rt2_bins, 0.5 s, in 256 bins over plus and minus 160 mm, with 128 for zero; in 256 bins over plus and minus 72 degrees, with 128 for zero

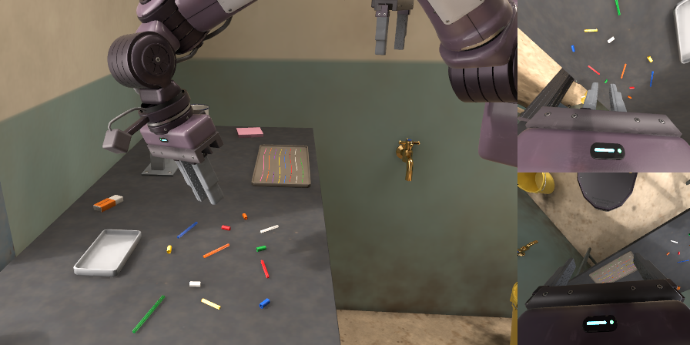R 373 43 1105, 0 0 -100, -27 96 0, 110. L 302 572 938, -11 -36 -93, 99 8 -15, 21. Camera -220 926 1208, 71 -61 -36, -65 -76 0

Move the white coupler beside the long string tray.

0 128 128 128 128 128 56 0 126 151 95 120 122 94 207
